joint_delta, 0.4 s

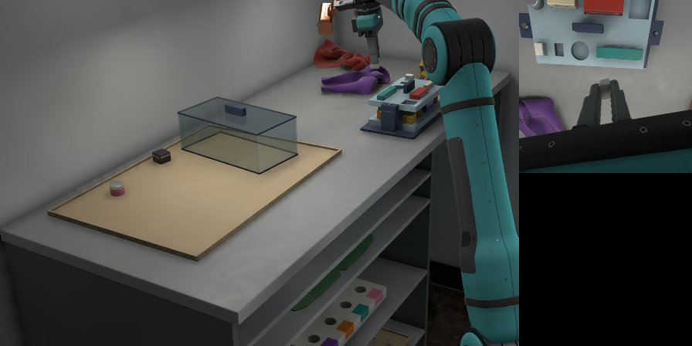R joints 48 21 66 -7 96 -61, 566 -608 170, -14 -3 -99, -20 98 0, 14. Base. Camera -153 1224 735, 47 -78 -41, -87 -49 -6

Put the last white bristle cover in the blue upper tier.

R567551454503506587495 B500500500
